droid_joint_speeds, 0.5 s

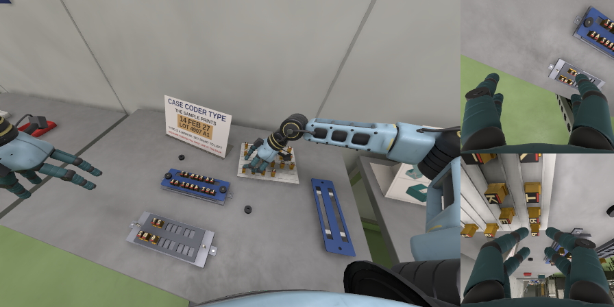R joints 94 59 -107 108 -78 50 61, 487 -154 72, 15 46 -87, -95 32 0, 25, tips 19 -20 130, 19 21 130, -19 20 131, -19 -20 131. L joints 124 80 -103 117 -75 105 -51, 382 340 236, 0 0 -100, 0 -100 0, 112, tips 19 66 131, 19 -66 131, -19 -66 131, -19 66 131. Torso joints 704. Base. Camera 131 -13 543, 66 -11 -74, -17 -99 0

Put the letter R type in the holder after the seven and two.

[-0.08, -0.02, -0.02, -0.05, -0.03, -0.08, -0.04, 0.78, 0.000, 0.000, 0.000, 0.000, 0.000, 0.000, 0.000, 0.000, 0.000, 0.000, 0.000, 0.000, 0.00, 0.00, 0.00, 0.00, 0.00, 0.00, 0.00, 0.00, 0.000, 0.000, 0.000, 0.000, 0.000, 0.000, 0.000, 0.000, 0.000, 0.000, 0.000, 0.000, 0.000, 0.000, 0.000, 0.000]
